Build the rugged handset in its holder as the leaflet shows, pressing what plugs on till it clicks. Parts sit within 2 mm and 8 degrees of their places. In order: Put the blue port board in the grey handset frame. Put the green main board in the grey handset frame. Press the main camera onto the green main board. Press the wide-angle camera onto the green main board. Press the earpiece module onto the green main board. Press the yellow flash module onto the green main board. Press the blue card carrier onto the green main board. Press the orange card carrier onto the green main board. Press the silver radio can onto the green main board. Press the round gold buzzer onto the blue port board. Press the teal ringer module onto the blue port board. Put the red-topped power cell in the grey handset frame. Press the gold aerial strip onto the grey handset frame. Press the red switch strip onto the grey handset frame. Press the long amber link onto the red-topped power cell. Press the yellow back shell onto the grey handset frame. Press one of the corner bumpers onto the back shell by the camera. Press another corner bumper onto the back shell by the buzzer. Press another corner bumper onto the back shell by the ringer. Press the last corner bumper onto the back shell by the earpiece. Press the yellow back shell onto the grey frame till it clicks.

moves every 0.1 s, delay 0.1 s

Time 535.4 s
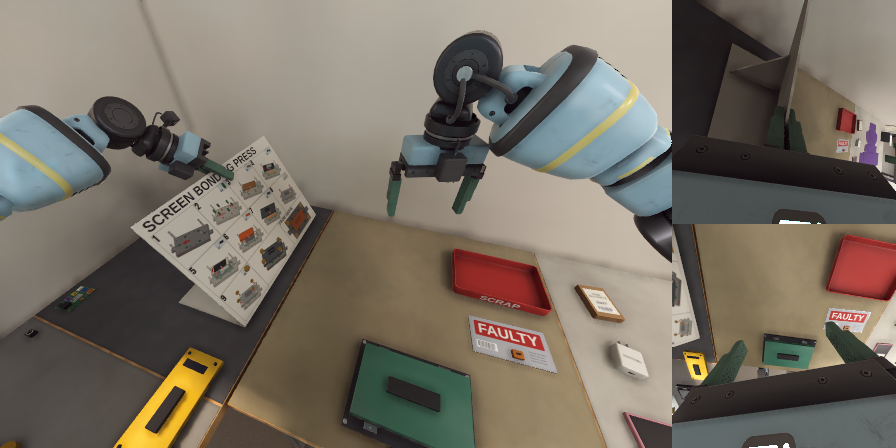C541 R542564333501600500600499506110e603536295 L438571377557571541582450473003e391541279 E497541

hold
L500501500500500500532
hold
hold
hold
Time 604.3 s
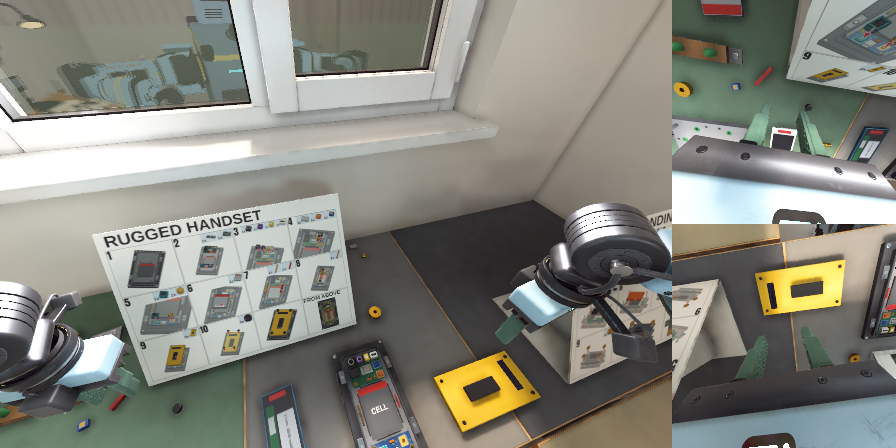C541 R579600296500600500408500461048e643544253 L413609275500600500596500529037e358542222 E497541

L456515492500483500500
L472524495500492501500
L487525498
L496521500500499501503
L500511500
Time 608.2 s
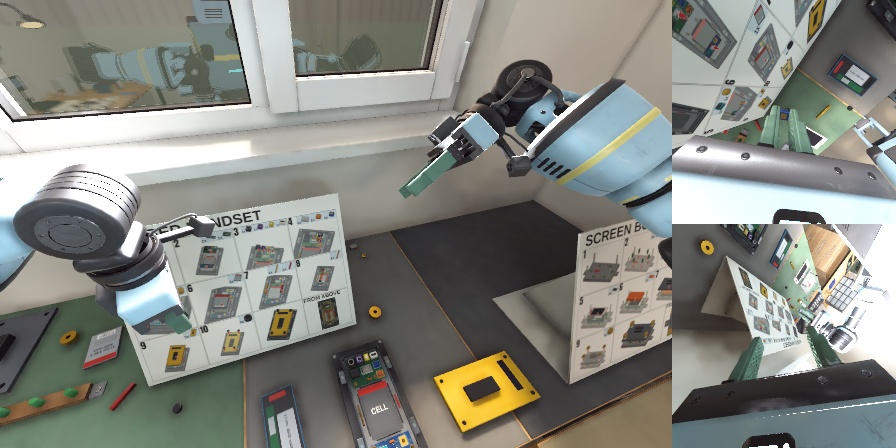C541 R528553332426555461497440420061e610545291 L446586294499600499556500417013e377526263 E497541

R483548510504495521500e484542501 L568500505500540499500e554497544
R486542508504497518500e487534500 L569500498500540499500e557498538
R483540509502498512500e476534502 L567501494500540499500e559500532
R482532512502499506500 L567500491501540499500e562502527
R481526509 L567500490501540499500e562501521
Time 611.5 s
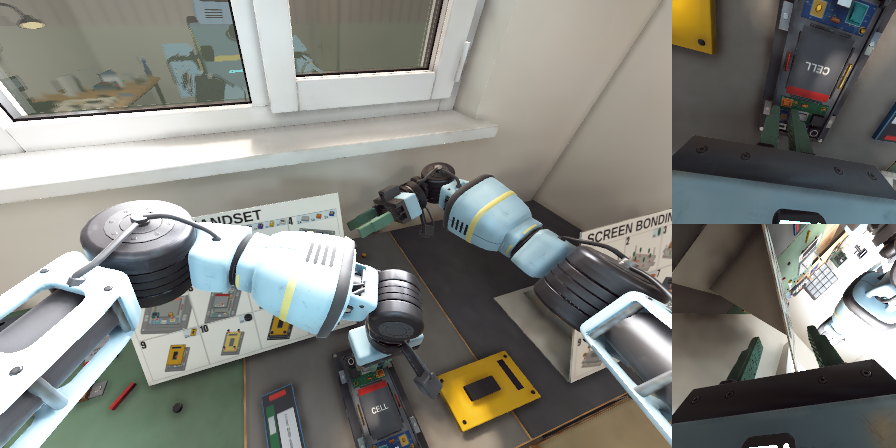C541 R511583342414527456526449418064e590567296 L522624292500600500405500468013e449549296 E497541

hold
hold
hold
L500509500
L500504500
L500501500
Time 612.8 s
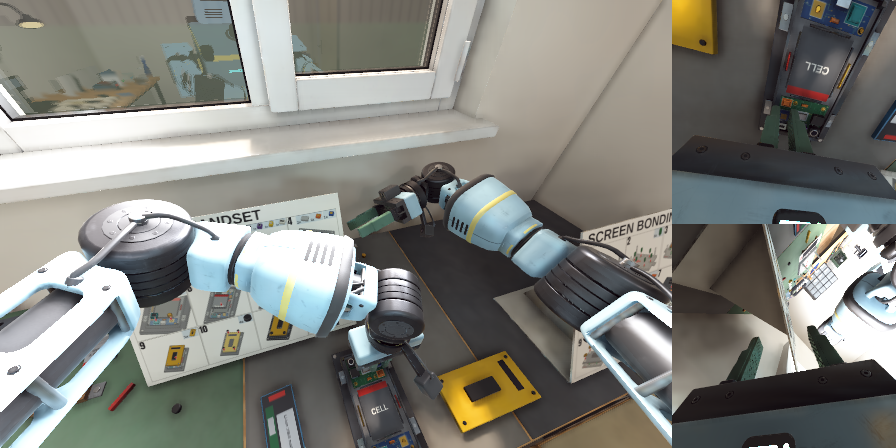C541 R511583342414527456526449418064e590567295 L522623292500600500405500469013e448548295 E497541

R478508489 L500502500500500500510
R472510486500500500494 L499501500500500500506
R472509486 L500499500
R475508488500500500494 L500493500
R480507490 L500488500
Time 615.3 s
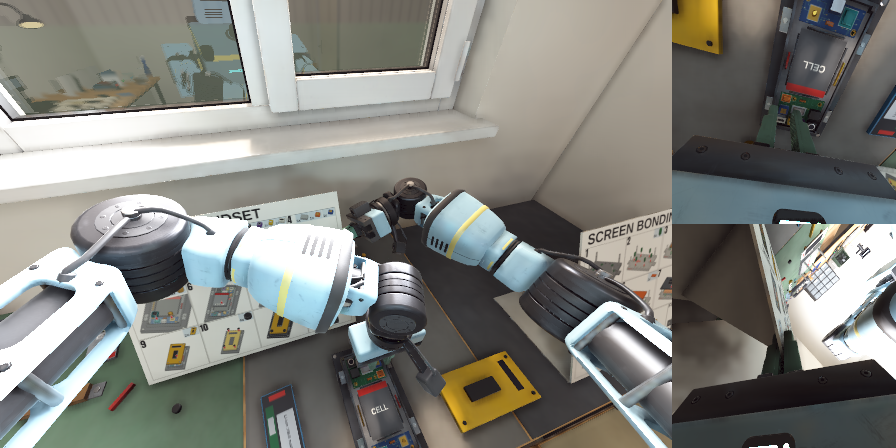C541 R495588334414527456527450418003e587573294 L522620292500600500405500469019e447547296 E497541

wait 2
R500492501 L492490501500496500500e492490501
R502483501 L482478502500493501503e483482501
R510478503 L473465504500493504500e479474501
R520481506499500502500 L467457506499493509500e481468499
R529490509 L465451512497495514500
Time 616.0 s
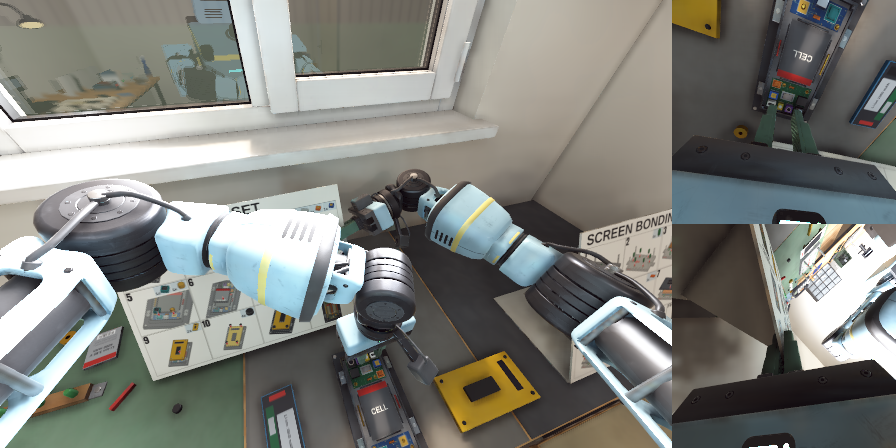C541 R497583334415529457525450417003e589569295 L515611293498600500408498461022e442540296 E497541

R533493510500500503500 L467447518495498517500
R534501510 L467451525494500517500
R532499510 L468453531494503513503
R528499509 L464459532497504504500
R522499507 L458465528502505496500e456483492
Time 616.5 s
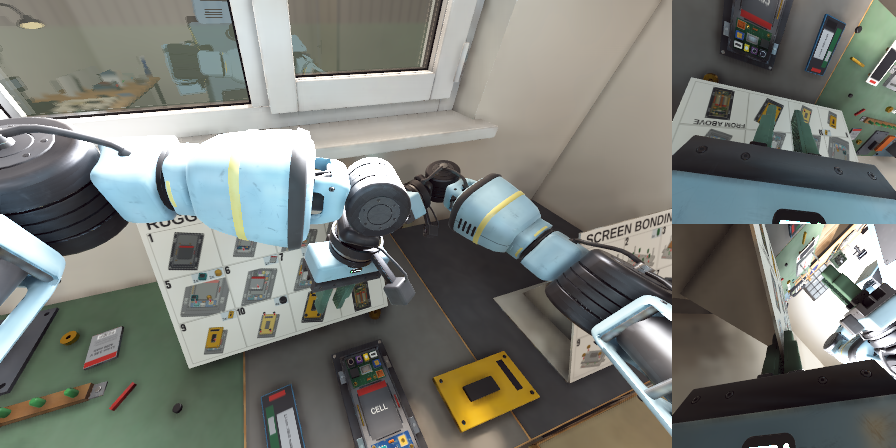C541 R514581340414528456525449418003e594567294 L497585304472596492413471460025e437525294 E497541

R517498505 L451469519509505488500e435482483
R513498503 L448472509514506484503
R507499501499500502500 L445476503514506486500
L443479501513506490500
L441482502511506494500
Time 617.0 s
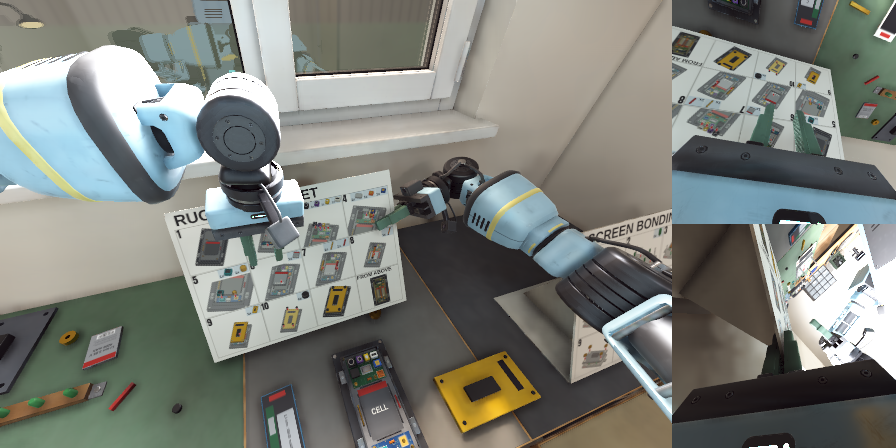C541 R523580342414528457525449418003e597566294 L471568312491599510406495467028e403518283 E497541

L438484502510505498500e445505455
L437487503509505501500e453506454
L436489504509505502503e458512453
R500499500499500502500 L437491505508505502500e464514453
R500498500 L437493506509504503505
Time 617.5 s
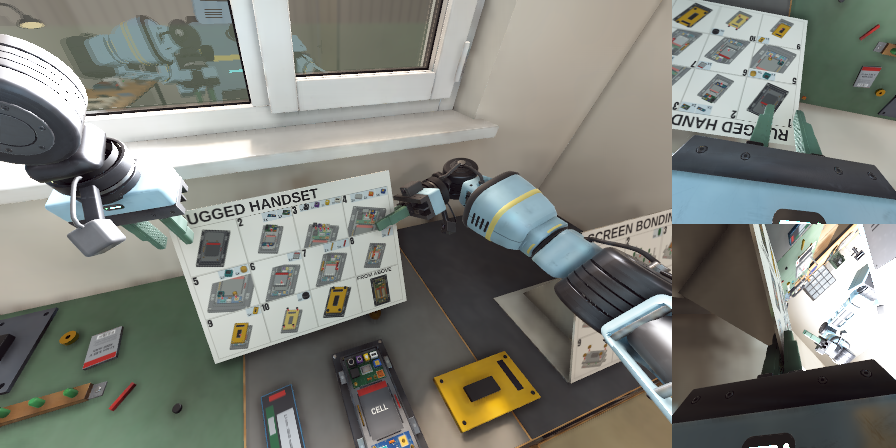C541 R523581342414528456525449418003e596566294 L438560313498596529403505477028e374523259 E497541

L439504508509504503500
L444519510509504503500
L458536513509504503500
L474550514509503503500
L489558515509503503500
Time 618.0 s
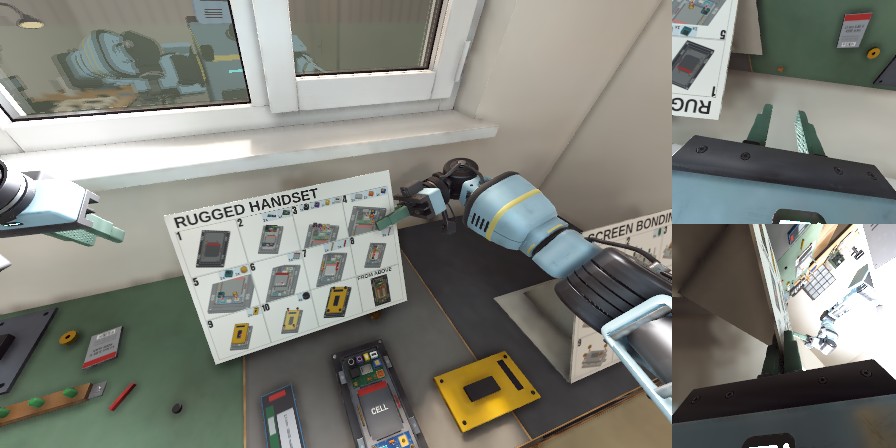C541 R523581342414527456526449418003e596566294 L408567318497589545401504486033e361534236 E497541

L497562515510503503504
L501562516509503502500e500513502
L503560518508503502500e502511510
L508554526505502501500
L514549532502501500500
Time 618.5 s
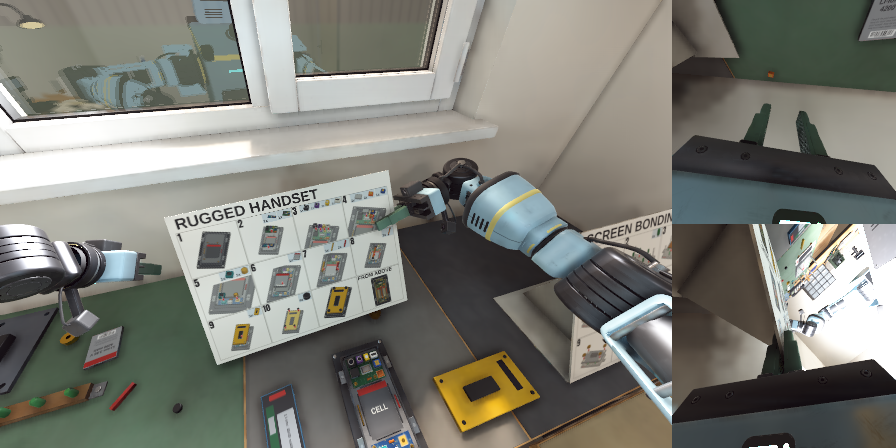C541 R523581342414527456526449418003e596566294 L404599327495581559400500491037e360543234 E497541

L517539532
L516530527500500500503
L513522521
L510517515
L505509508
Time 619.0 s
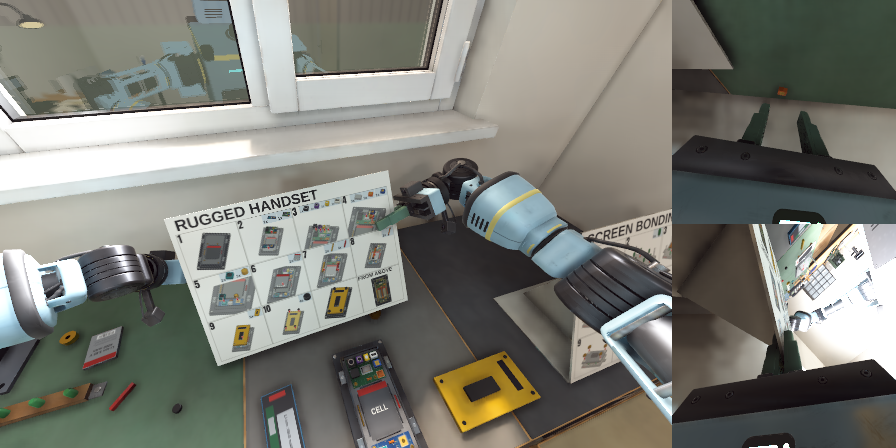C541 R523581342414527456526449418003e596566294 L410618342495580560400500492040e368550252 E497541

hold
hold
hold
hold
L495497491500500500496
L490495481500501500492
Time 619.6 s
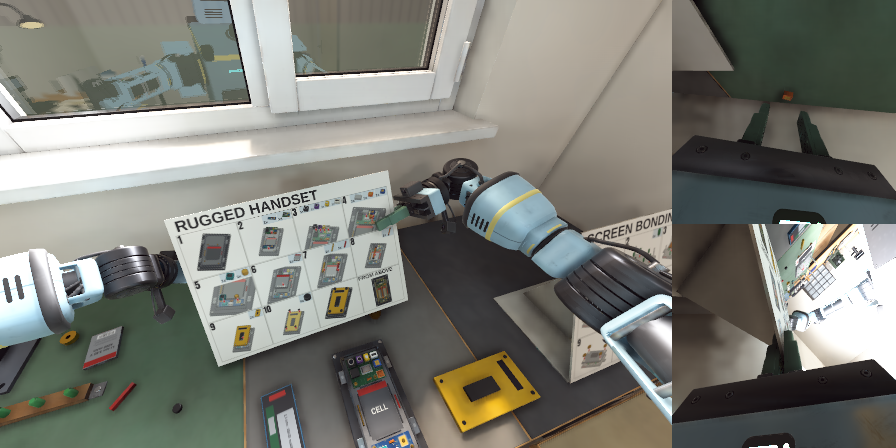C541 R523581342414527456526449418003e596566294 L412621344495580560400500492040e369551254 E497541

L489494479
L494496484500502499489
L504501504500502499500
L511507523500502500500e511501522
L509513526500501501487e514503526
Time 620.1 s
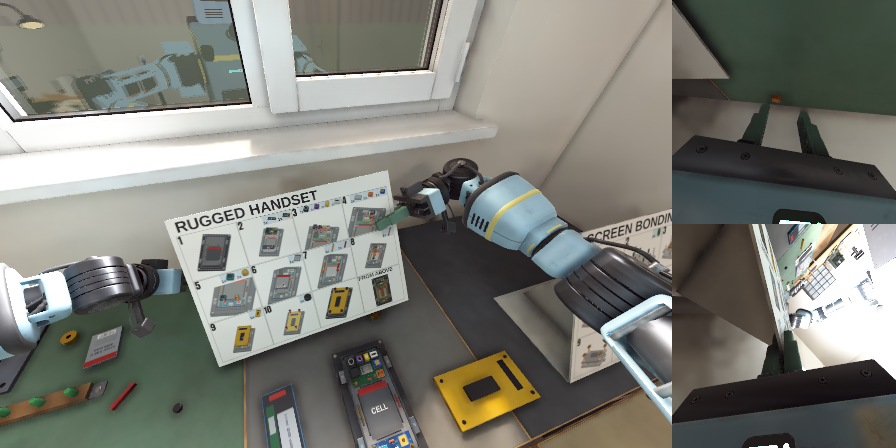C541 R523581342414527456526449418003e596566294 L409619338497580561400501495038e365550248 E497541

L503515518
L500516508
L500513503
L500508501
L500503500500500499475
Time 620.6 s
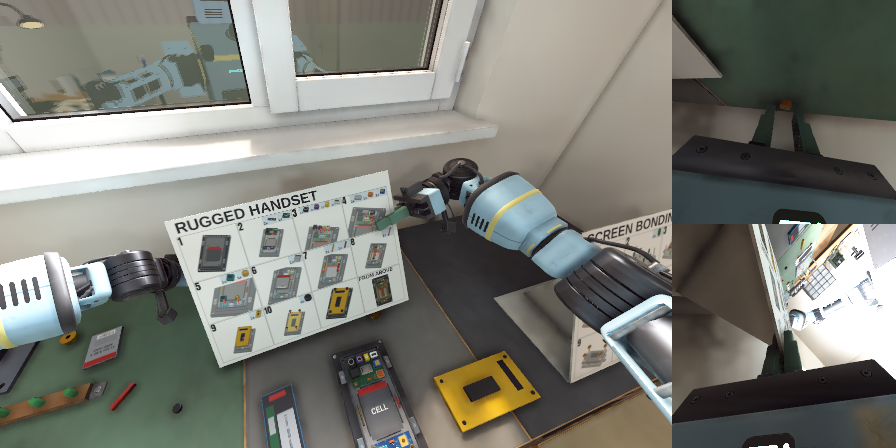C541 R523581342414527456526449418003e596566294 L411626346497580561400500495025e370553256 E497541

hold
L500499499500500500500
hold
hold
hold
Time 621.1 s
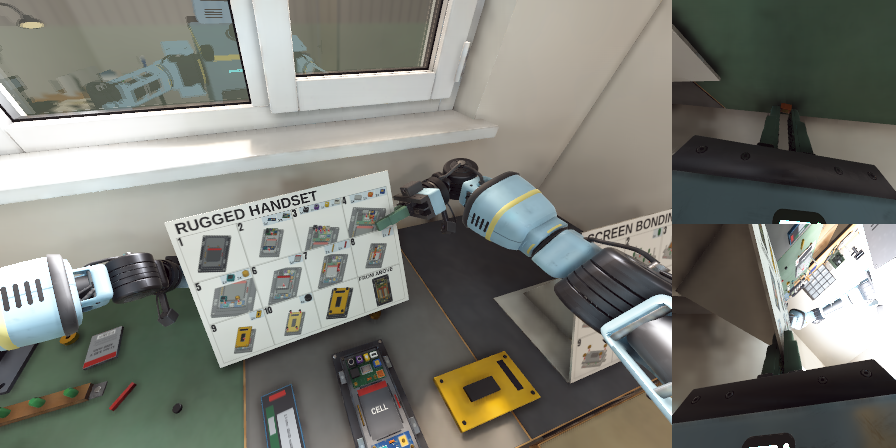C541 R523581342414527456526449418003e596566294 L411627346498580560400500495013e370553256 E497541

L500493499
L499487496
L494486486500499500500
L488487476
L484479466500499500500
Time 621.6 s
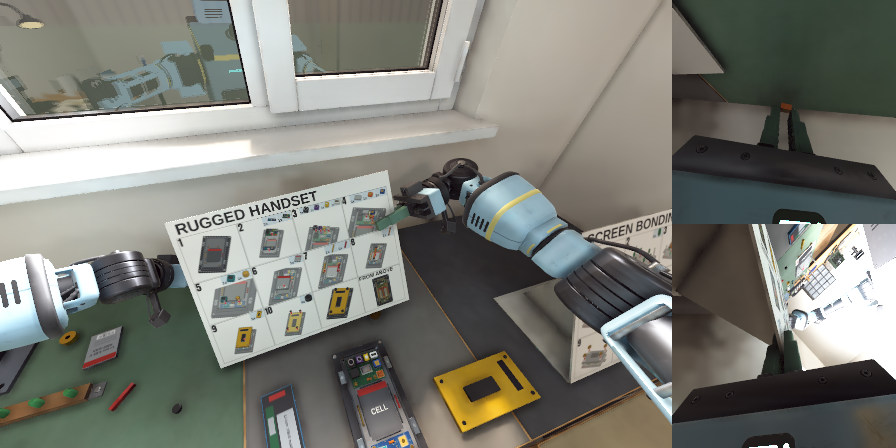C541 R523581342414527456526449418003e596566294 L409622342497580560400500495013e368551253 E497541

L483470459500498500500
L485460458500498500500
L488452460500498500500
L493447465499498500500
R498499500 L496443470499498500500
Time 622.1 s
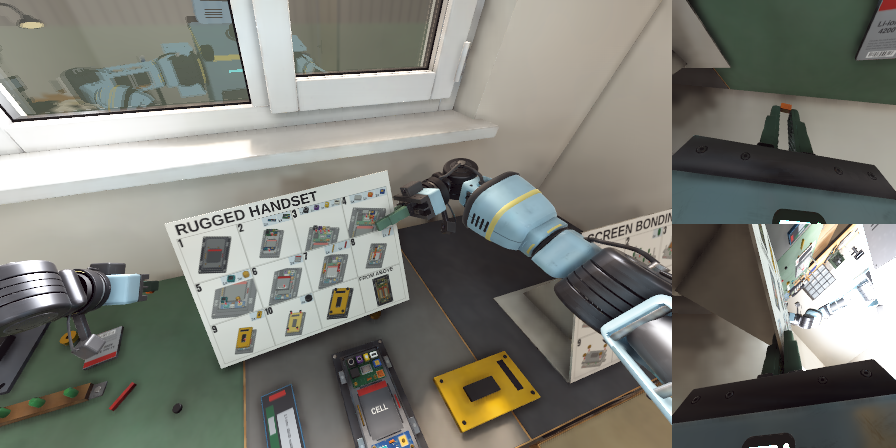C541 R523581342414527456526449418003e596566294 L402602321495579561400500491013e359545230 E497541

R489499497 L497440476499498500500
R479499494 L497439480500498500500
R471499491 L497437485500498500500
R466499490 L497436491499498500500
R464499489 L503436499499498500500
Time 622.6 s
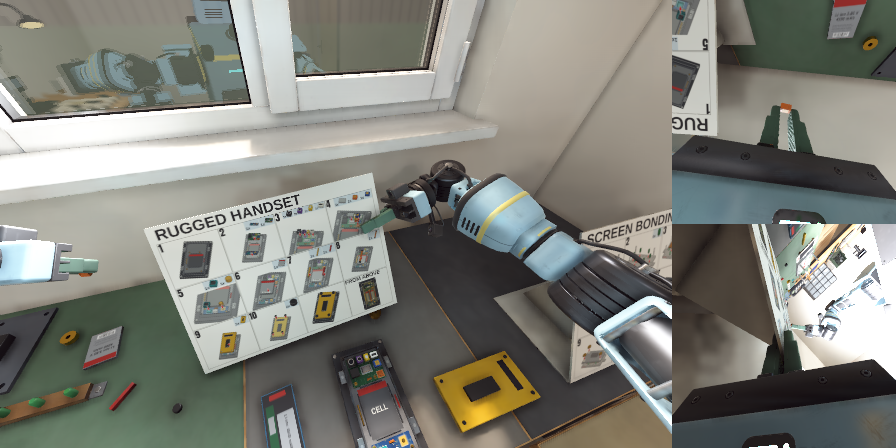C541 R513581340414528457525449418003e595567294 L401570309493579560401500488013e357540217 E497541

R465499489e492505501 L512439505500498500500e505480531
R468502490e489501503 L527446512500497500500
R473505492e488503502 L541453518
R484509495e490505500 L553468522500498500500
R493516497e494510498 L558484524499498500500e530475561
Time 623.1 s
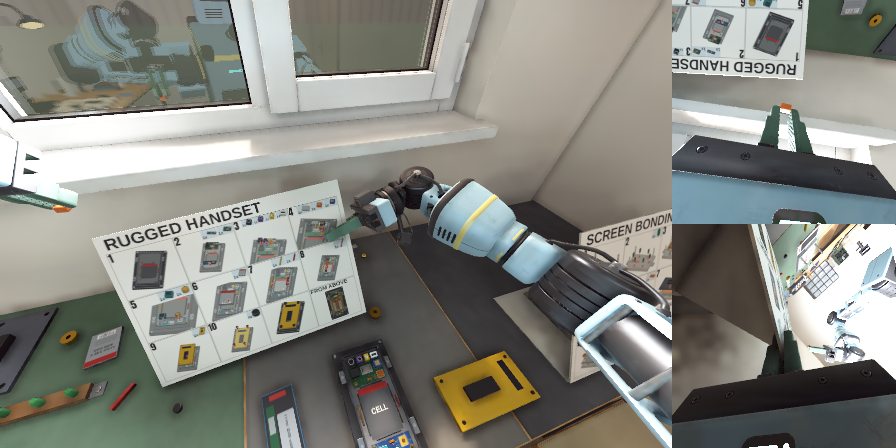C541 R496582334414527457526450418003e589569295 L414542314491580559401500484013e361528234 E497541

R499516499e496506499 L559489524500498500500e536478558
R500515500e497504500 L560494524500498499500e540479553
R500509500e499501500 L560496523500498499500e544479548
R499505500501501496522e500499501 L561500522499498499500e548482544
Re501498501 L562503521499498499500
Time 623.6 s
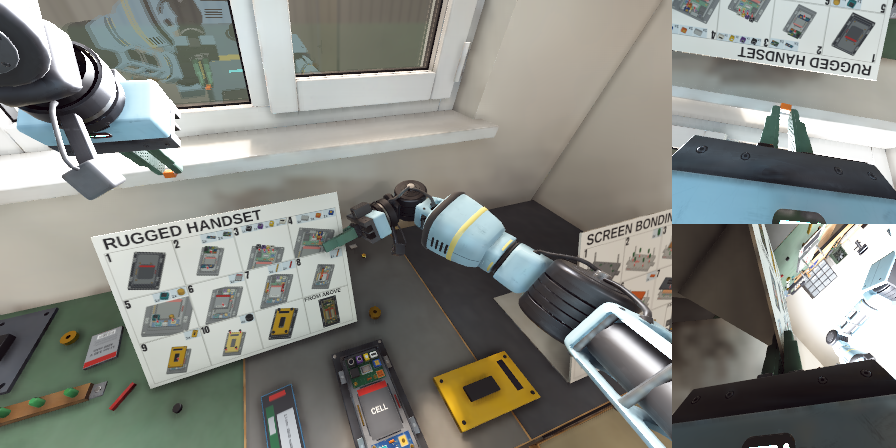C541 R495588334414524456528450418003e587573294 L446537327488581558402501479013e381515265 E497541

R500502501500501497531 L562506520499498499500
L561509518500498499500
R502499501500500499508 L561512516500498499500
R509497504 L560518510e554500522
R518494509500500500506 L558523503500499499500e551502517
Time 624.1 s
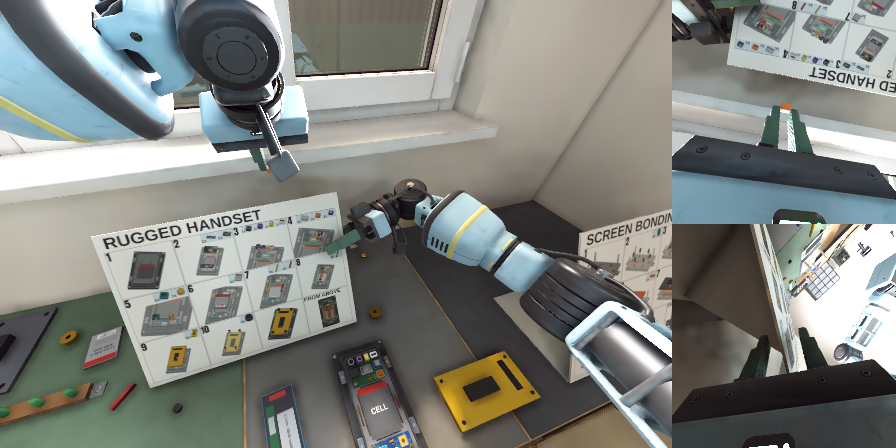C541 R496589334414527456526449418041e587572295 L479542337487582556403501475013e411510284 E497541

R525492512 L553531493500498500500
R526491513 L548537484501498500500
R526491513 L541543477502499501500
R524493513 L535546473501499501500
R516503513501502497500 L531548471501498501500
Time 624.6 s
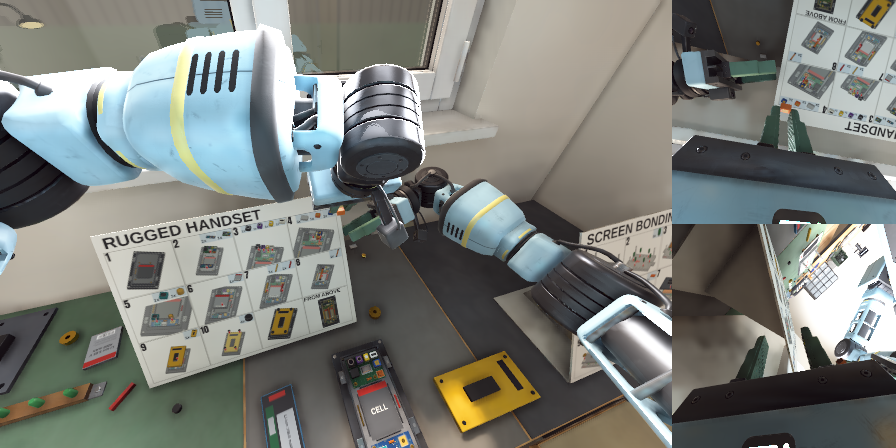C541 R509584341414527456526449418047e590569295 L505561330484581557404501472013e435515292 E497541

R507514513502506493500 L529548470e533519504
R503519514502510489500 L526549468502500500500
R503519515502514486500 L523550467502501500500
R503520515503517484500 L520551467504502500500
R504520516504519483500 L516551467505504500500
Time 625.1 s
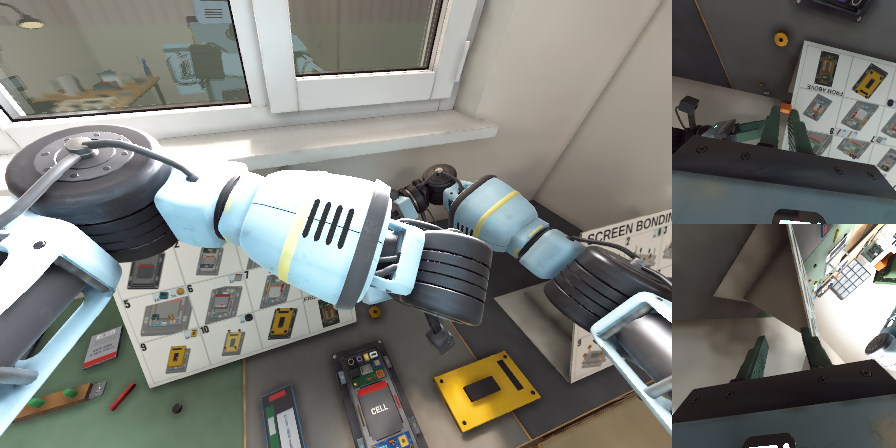C541 R512592348414544472502449414047e593566295 L519588314483578560404501471013e453527294 E497541

R504521518504521482500 L512550465505505501500
R504523519504523481500 L508545464503503500500e524533495
R504525521505526480500 L504537465498499500500e514538496
R505525524507529481500 L499530469494495500500e508534496
R504523524508528483500 L497522478494495499500
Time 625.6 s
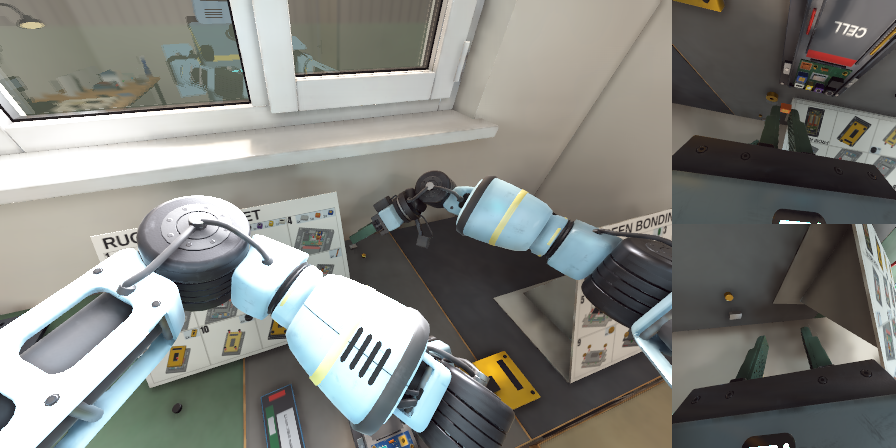C541 R515605359432572512450466421047e601560293 L524612296484576563404501474013e466545292 E497541

R503521521507526485500 L495516486496496500500
R501518520507526486500 L495512491497498500500
R500518519509526487500 L497507495
R500518517509524489500 L499502499
R500517512506516493500
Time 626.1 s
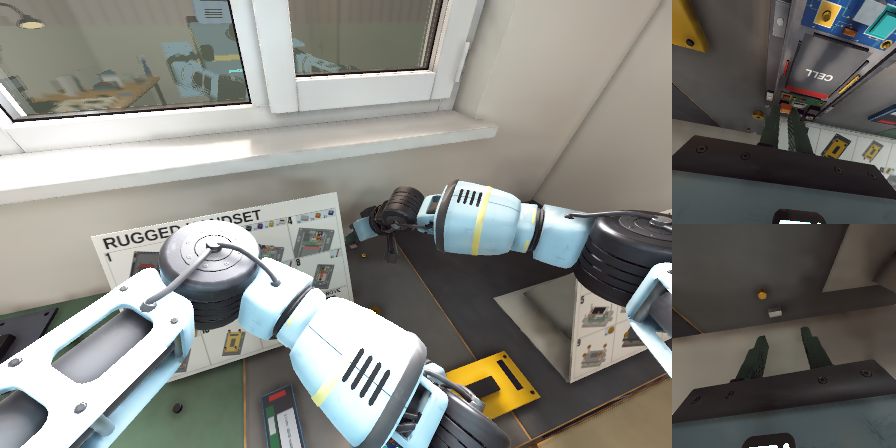C541 R515616370467581549413494451047e595552297 L522619290481580558405500469013e467553291 E497541

R500515507503508497500
R501509503
hold
L500500500
hold
hold
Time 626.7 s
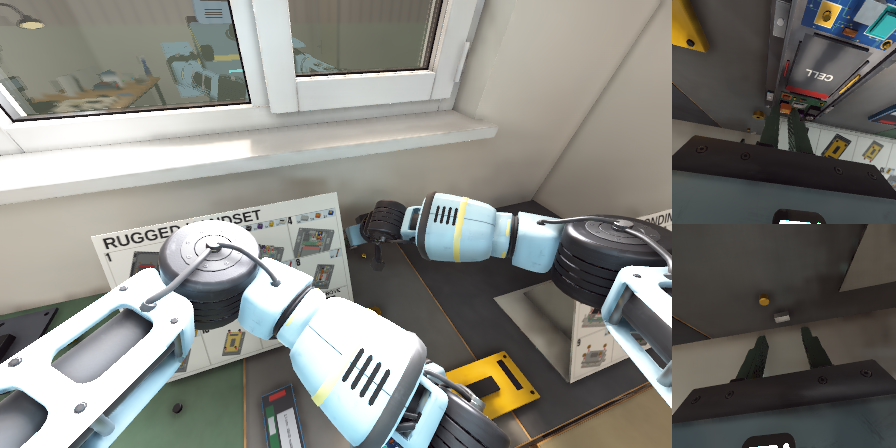C541 R515621372476580556408500461047e589555299 L522619290481580558405500469013e467553291 E497541

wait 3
L500503500
L500506501
L500506501
L500505500
L500505500
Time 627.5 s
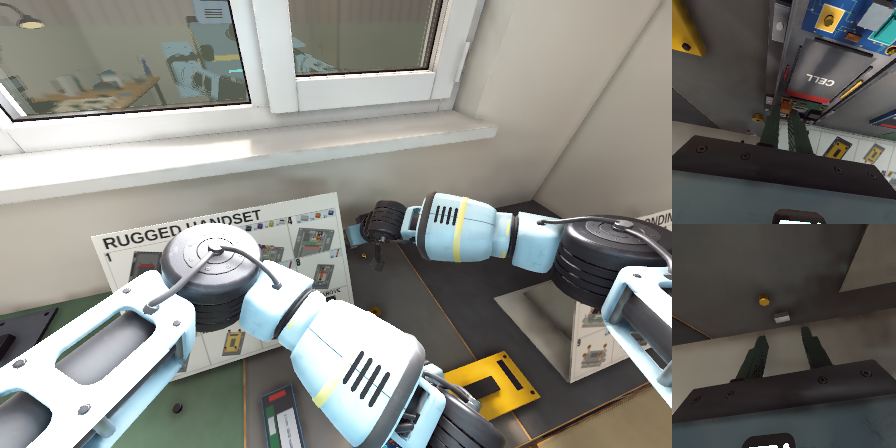C541 R515621372476580556408500461047e589555299 L522621290481580558405500469013e467554291 E497541

L500504500
L500504501
L500505501
L499508502
L499511503
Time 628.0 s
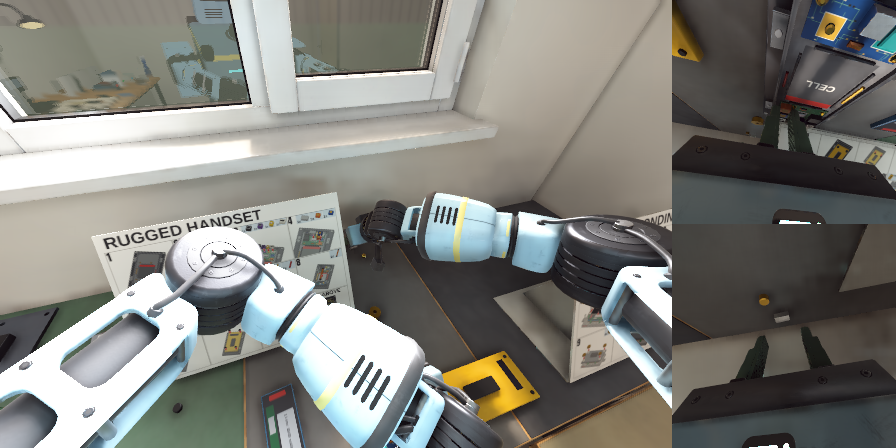C541 R515621373476580556408500461047e589555299 L523623290481579558405500469013e468555291 E497541

R500501501 L499512503
hold
hold
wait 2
L499508502
L500504500
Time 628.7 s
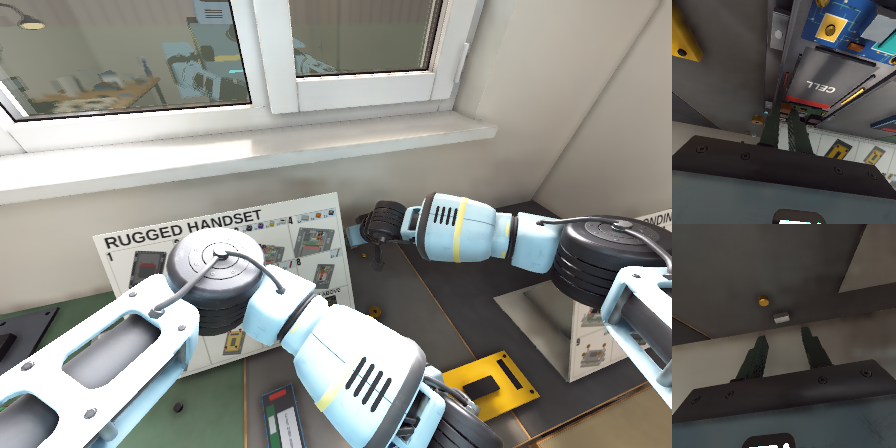C541 R515621373476580556408500461047e589555299 L523623291481579559405500469013e468555291 E497541

L500501500
L500498500
hold
hold
hold
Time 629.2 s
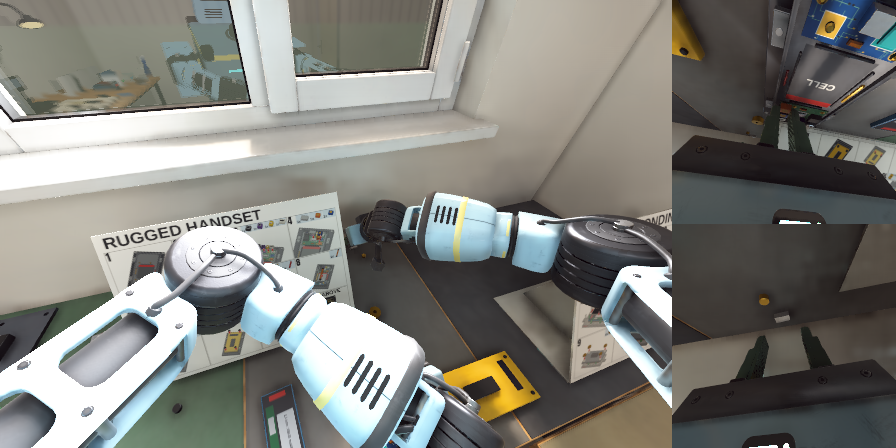C541 R515620372476580556408500461047e589555299 L523622290482580558405500469013e467554291 E497541

hold
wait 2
L500501500500500500510
L500502500500500500506
L500500500
L500493500
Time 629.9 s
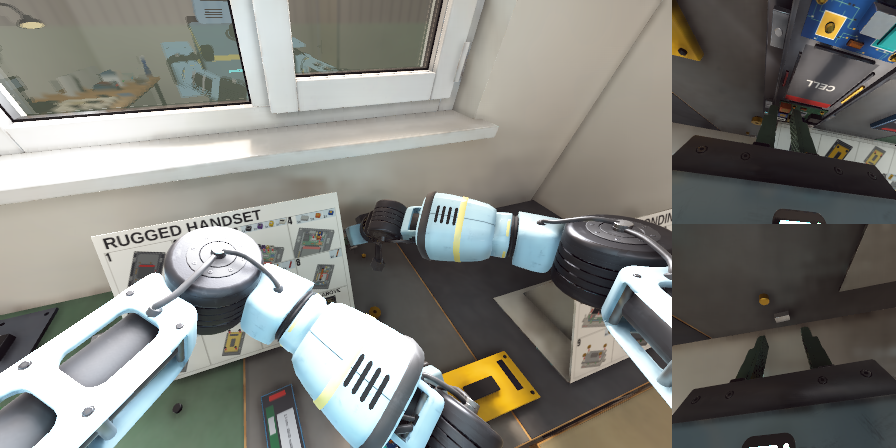C541 R515621373476580556408500461047e589555299 L522622290481580558405500469019e467555291 E497541

L499485500
L497478500500497498500
L493473500500493495500e490486505
L480475501500483488503e477478509
L467480503500473481500e467468510
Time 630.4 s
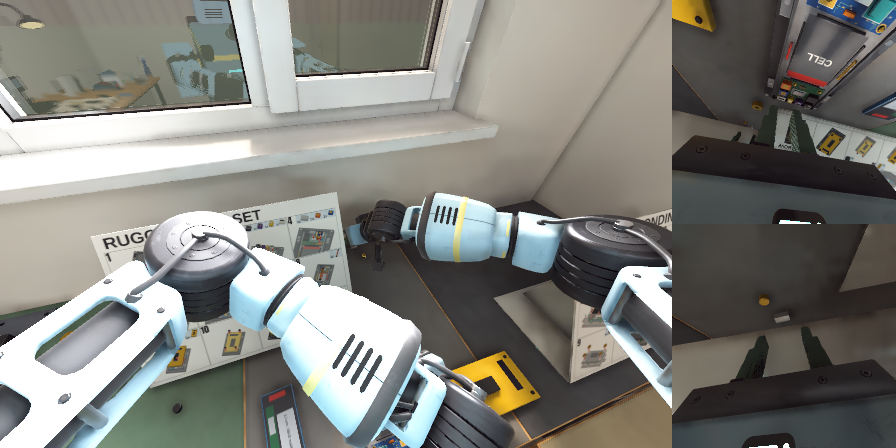C541 R515621372476580556408500461047e589555299 L520612290482581556408506462019e465550292 E497541

L459488503499467477500e457469509
L455495503499465477500e447488507
L453500503498464478500e441507503
L453501503498463479503
L453501503498462480500
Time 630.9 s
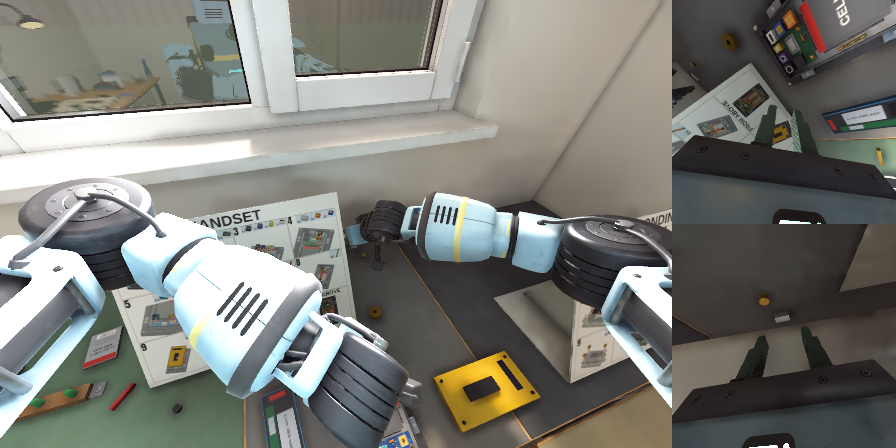C541 R515621372476580556408500461047e589555299 L497607291486588545456535417025e440541296 E497541

L453501503498462481500
L453501503498461482500
L453501503497461483500e438511475
L454502503497461484500e441507471
L454501503497461485504
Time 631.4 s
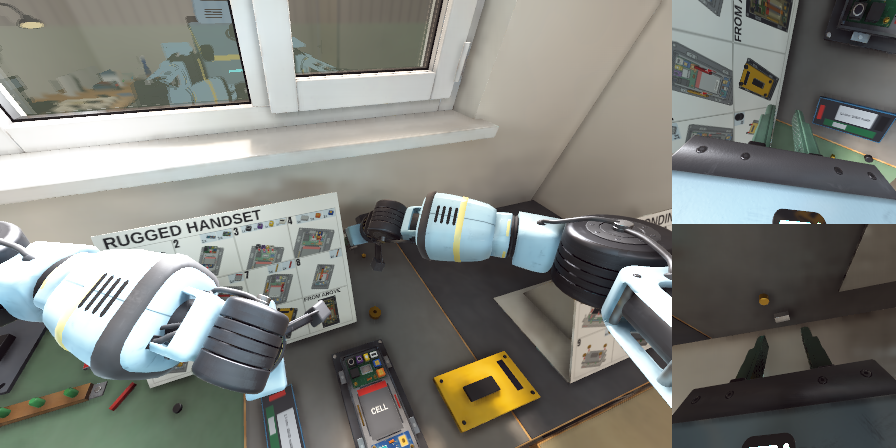C541 R515621373476580556408500461047e589555299 L471608293490594532534534412025e405549287 E497541

L455501503496461487500
L456500502496462488500
L458500500496465490500
L460500499496467491500
L463500498496468493500e472494465
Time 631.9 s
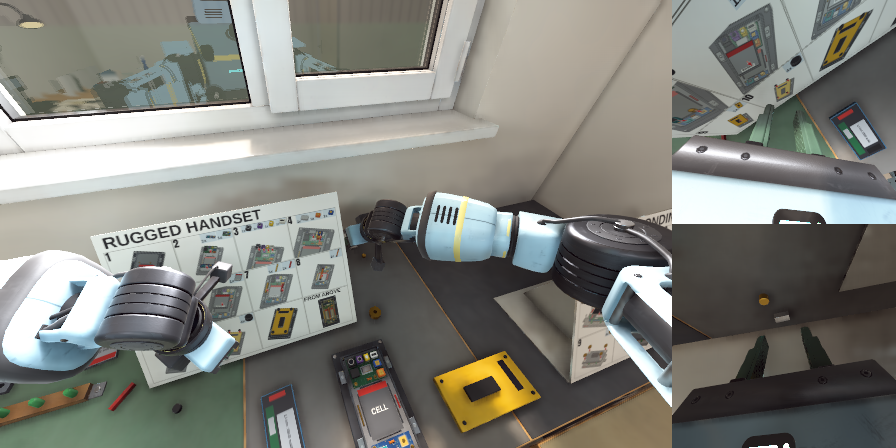C541 R515620372476580556408500461047e589555299 L448608293494598520589515456029e378552267 E497541

L464499496496468493503
L464498495496468494500
L464498493496468495500
L463498492495467495500
L462498491495466495503
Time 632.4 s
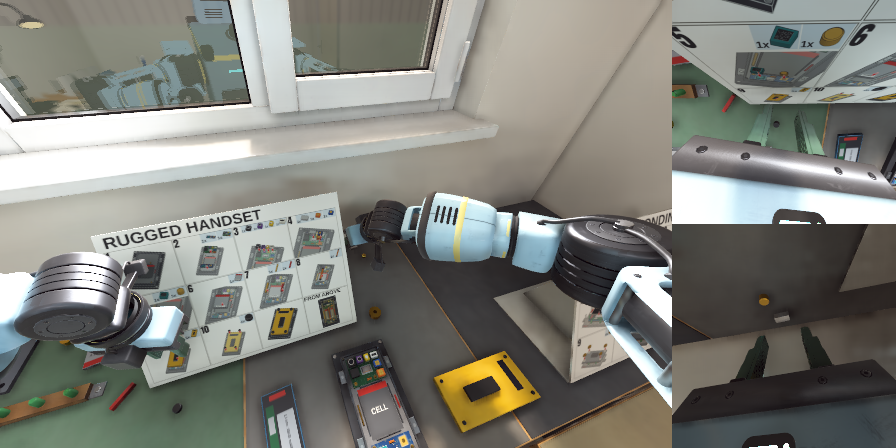C541 R515621372476580556408500461047e589555299 L428607290497599510599502515032e365549247 E497541

L463498490495467496500
L463497490495469498500
L459497490496478499500
L454496489497487499500
L447496488
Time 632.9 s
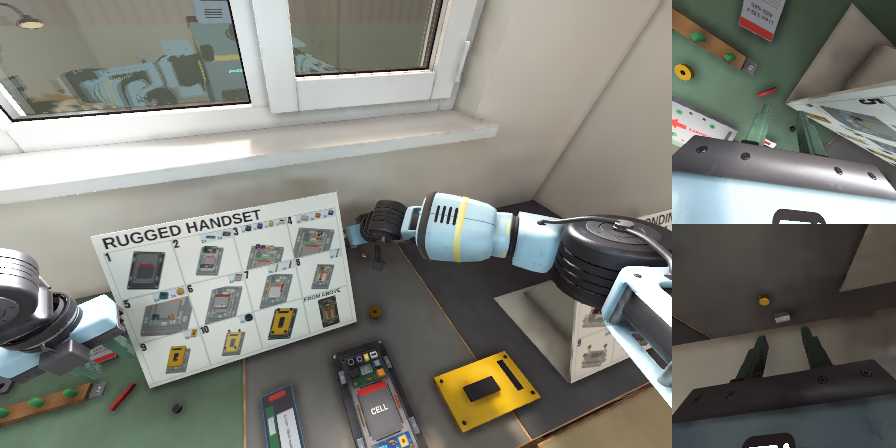C541 R515621372476580556408500461047e589555299 L407606284500600501578500563035e359545227 E497541

L441496487500499500504
L437495486500500501500
L436495485500500501503e502492463
L436495485e503497467
L437495486
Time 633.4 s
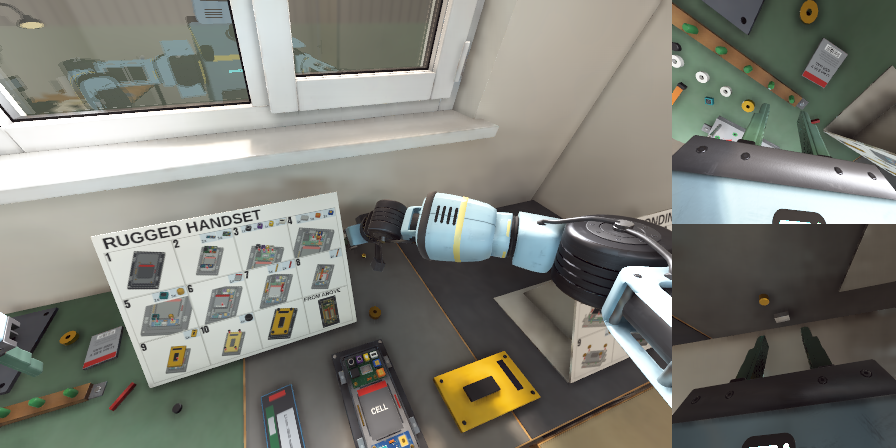C541 R515621372476580556408500461047e589555299 L374603277501600500576500565040e358540204 E497541

L444496487
L453497489
L466497493
L476498495
L488499497
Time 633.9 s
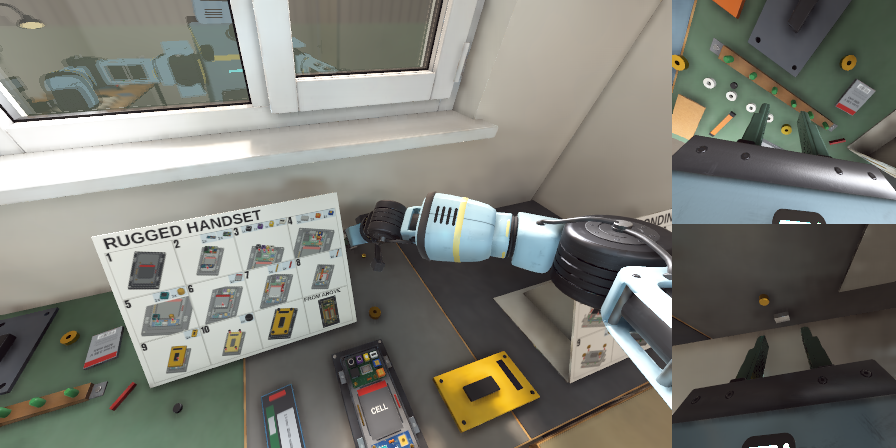C541 R515621373476580556408500461047e589555299 L350601271501600501576499565040e359539195 E497541

L496500499
hold
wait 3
L501500501
hold
hold
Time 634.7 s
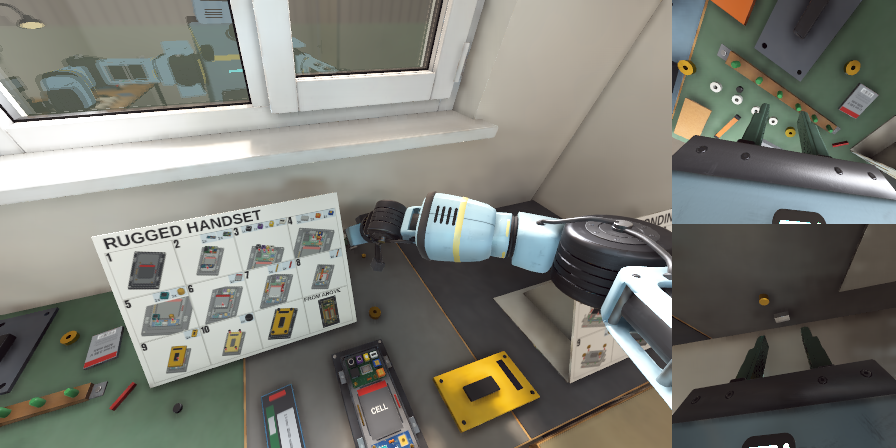C541 R515621373476580556408500461047e589555299 L348601270500600500576499565040e359539195 E497541

hold
R512497500500500500497
R524495499
R528494493500500500496
R521497488500500500493
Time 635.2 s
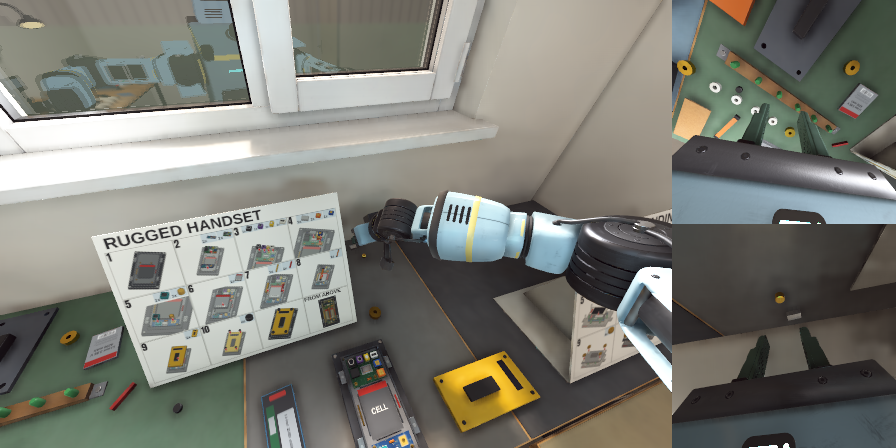C541 R522619372476580556408500461040e593554298 L348601271501600500576499565040e359539195 E497541

R497504497
R475512510500501500496
R469515514e466508511
R478514512
R489513507
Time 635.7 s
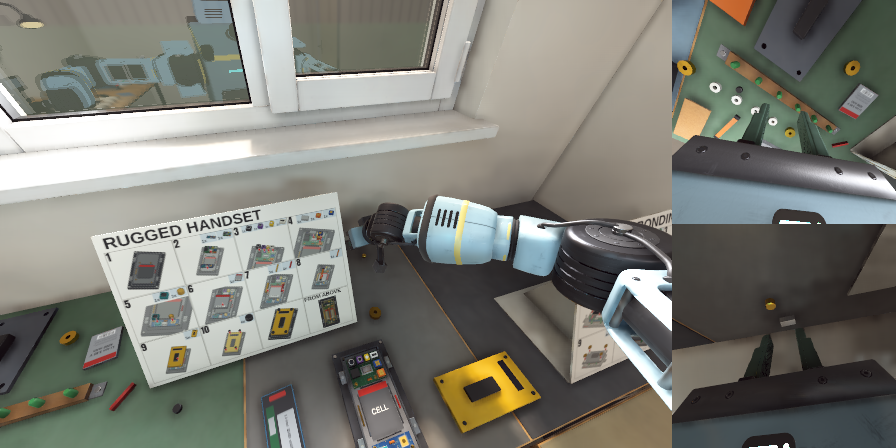C541 R516623374477580556408500462033e590556298 L348601270501600500576499565040e360538194 E497541

R496512503
R498509501
R499504500500500500467
hold
hold
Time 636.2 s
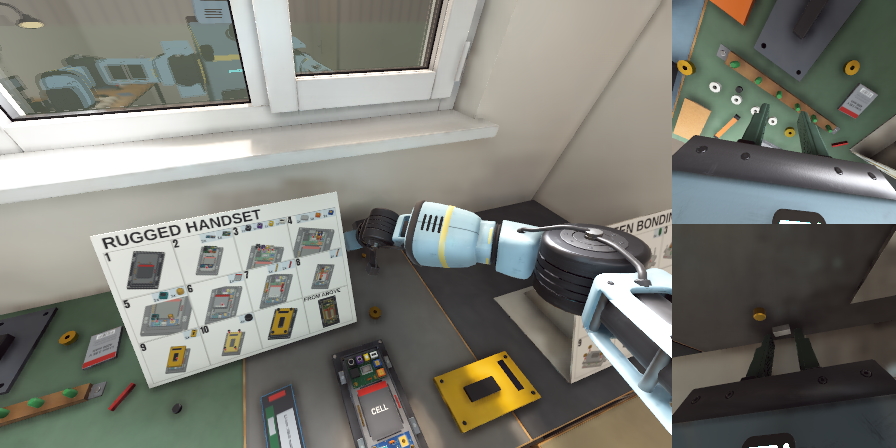C541 R514628375477580556408500462023e584559299 L348601270500600500576499565040e359538194 E497541

hold
hold
hold
R500493499
R502486497
R510481493
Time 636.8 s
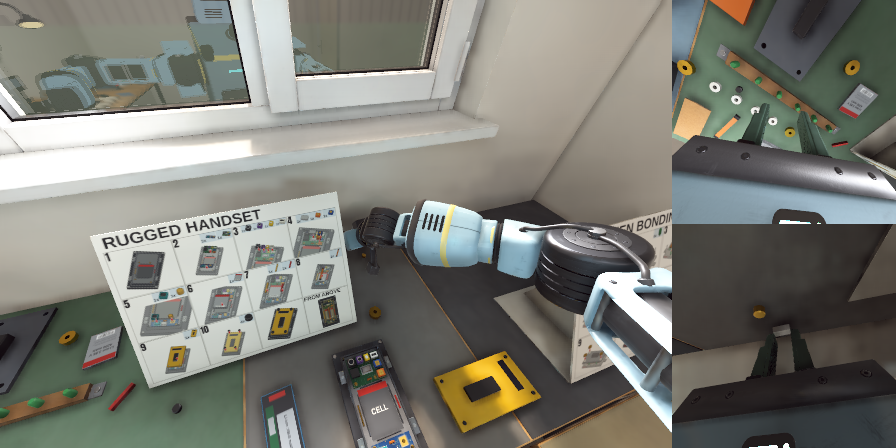C541 R514625375477579556408500462021e585559299 L348601270500600500576499565040e359538194 E497541

R518480488499498499500
R524474485497488491500
R525471482495477483500
R524473476493469478500e516464496
R523480469491465477500e514468495
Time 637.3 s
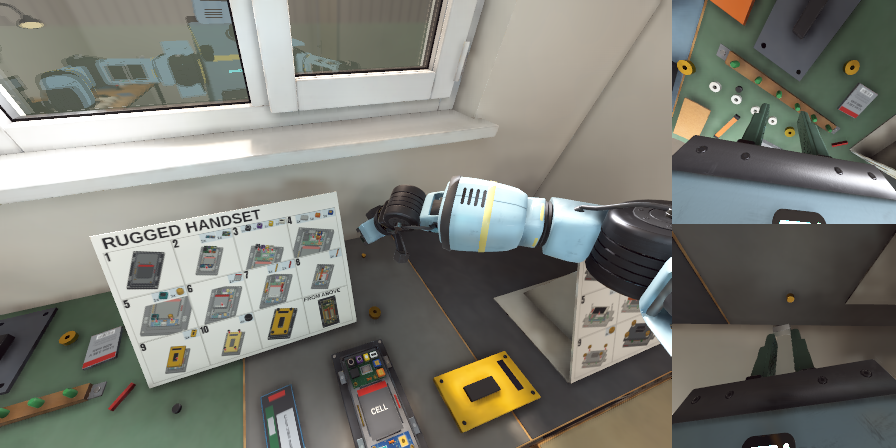C541 R525613367479586547420513442021e596548297 L348601270500600500576499565040e359539195 E497541

R523488463490463479500
R523496459489462481500
R522498458489461483500
R521501457488460485500
R519501455487460488500
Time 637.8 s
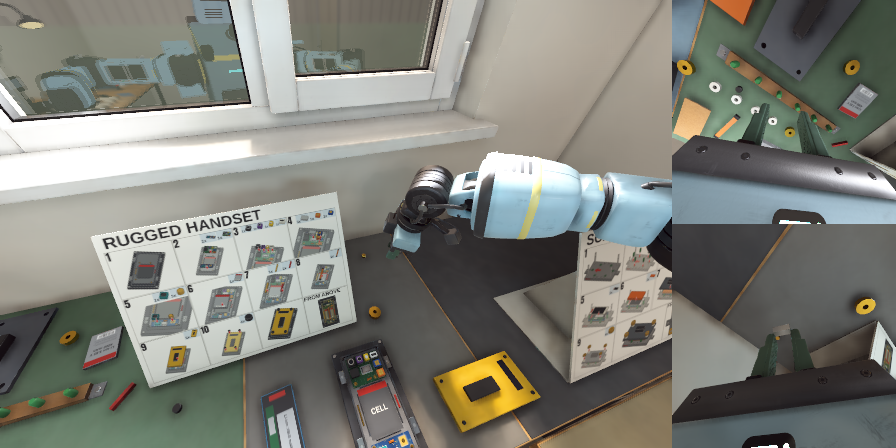C541 R537608347489597520482518403021e605537294 L348601270500600500576499565040e359538195 E497541

R515501453486459490500e508494495
R506501453486459493500e501495499
R498501453485459495500e496498502
R488501455484459497500
R481500457483460500500
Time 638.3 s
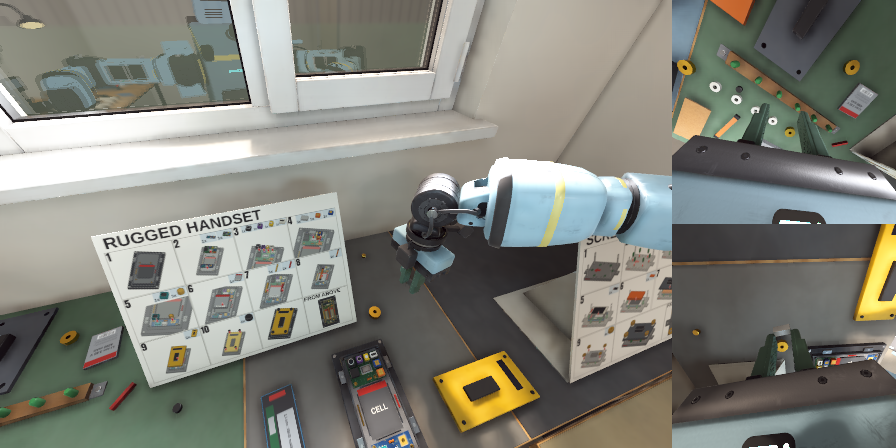C541 R542608322500600490555492417021e608535292 L348601270500600501576499565040e359539195 E497541

R475500459482461502500
R472499462481461505500
R471499464481462507500
R472499464480463509500e469513512
R472501464480465512500e469516510
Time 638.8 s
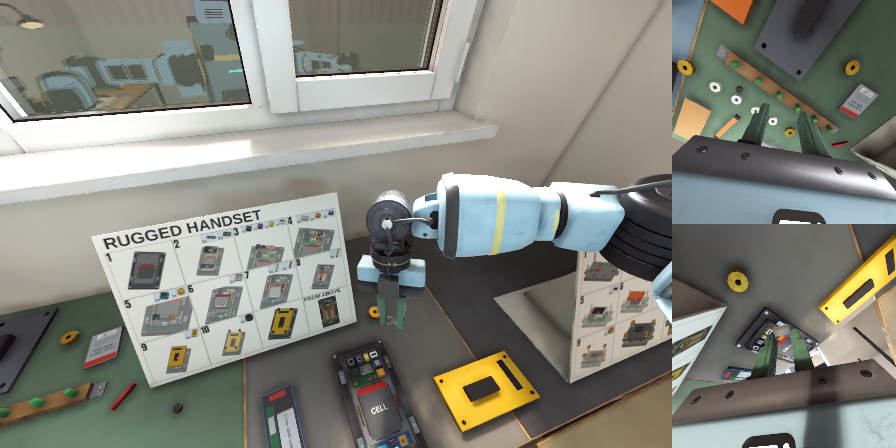C541 R528608301511591461596480481021e595540298 L348601270500600500576499565040e359539195 E497541

R474505467480468513500
R481514476484475511500
R488524485489483508500
R494526493495492504500
R499523498
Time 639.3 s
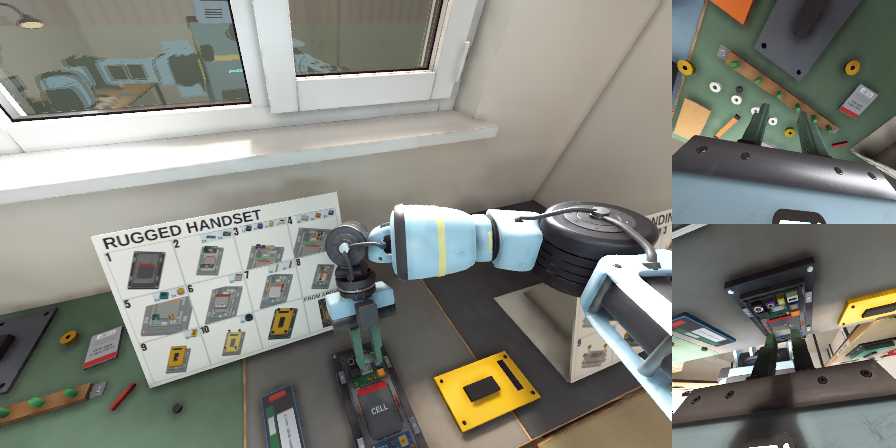C541 R518615287518579442595500530021e581552301 L348601270500600500576499565040e359538195 E497541

R501513499
R500504500
hold
R500500500500500500500
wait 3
R501503500
R501506500
